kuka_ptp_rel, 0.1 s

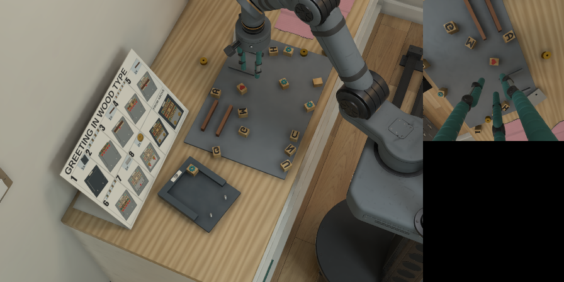R joints 21 -4 30 105 -13 53 42, 552 -163 97, 0 1 -100, 96 27 0, 44. Torso joints 724. Base. Camera 142 825 1644, 24 -40 -88, -91 -41 -6

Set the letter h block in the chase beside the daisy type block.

PTP_REL {A1 2.36, A2 0.54, A3 1.75, A4 -1.86, A5 -0.34, A6 0.06, A7 -5.13}
